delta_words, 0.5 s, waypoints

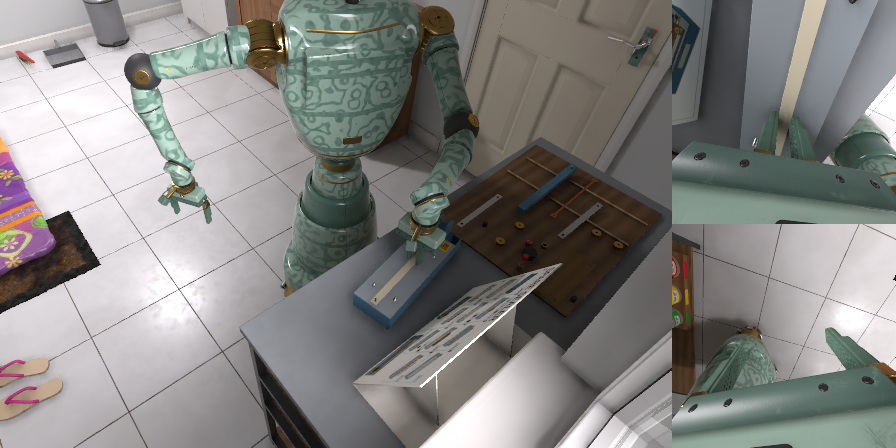R -441 1116 1060, 0 100 0, -94 0 34, 110. L 235 930 747, 0 100 0, -76 0 65, 17. Base. Camera 1798, 2 73 68, 100 -3 0

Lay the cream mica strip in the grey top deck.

R right 0 L down 1 tipaway 0 open 15 B500500500
